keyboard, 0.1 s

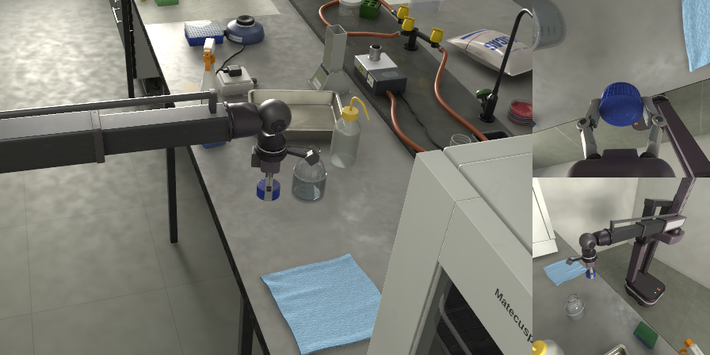R 61 958 1162, 0 100 0, -3 0 -100, 50. Camera 1979, 4 62 78, 100 -6 0

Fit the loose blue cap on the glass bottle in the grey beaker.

> r10 x10
